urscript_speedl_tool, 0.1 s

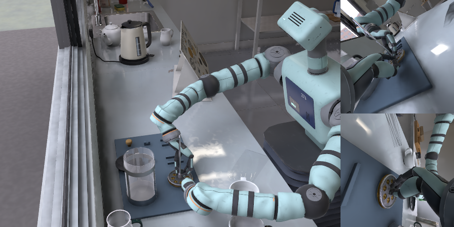R 20 850 997, -19 89 -41, 91 0 -42, 5, tips 14 29 105, 20 44 106, 6 49 106. L 41 879 912, -7 94 33, 37 33 -87, 0, tips 28 -66 79, 24 -92 102, 5 -34 54. Base. Camera 889, -1 52 85, 100 2 0

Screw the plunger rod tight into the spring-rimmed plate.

speedl(in_tool([-0.005, -0.002, 0.001, 0.61, -0.01, 1.08]), a=5) # right
rq_move(255) # right
set_thumb([0.009, 0.059, -0.028]) # right
set_index([-0.010, -0.035, -0.020]) # right
set_middle([-0.005, -0.024, -0.017]) # right
speedl(in_tool([0.000, 0.000, 0.000, 0.00, 0.00, 0.00]), a=5) # left
rq_move(255) # left
set_thumb([0.000, 0.000, 0.000]) # left
set_index([0.000, 0.000, 0.000]) # left
set_middle([0.000, 0.000, 0.000]) # left
set_base([0.000, 0.000, 0.00])
